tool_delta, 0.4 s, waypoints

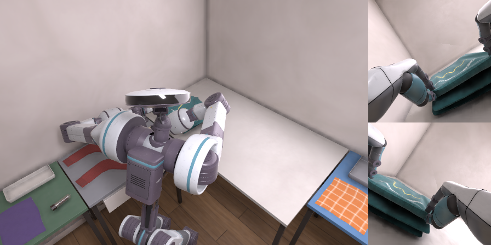R -72 1212 1335, 46 78 42, 58 -62 53, 0, tips 20 43 153, 29 64 155, 6 63 155. L -222 1211 1504, 46 79 42, -58 62 -53, 1, tips 25 -41 154, 32 -62 155, 5 -61 155. Base. Camera 1292, -3 66 75, 100 5 0

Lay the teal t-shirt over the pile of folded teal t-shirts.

R500499500t504528490i499483492m501489494 L499502500500500500499t500470488i497518492m502509495 B500500500
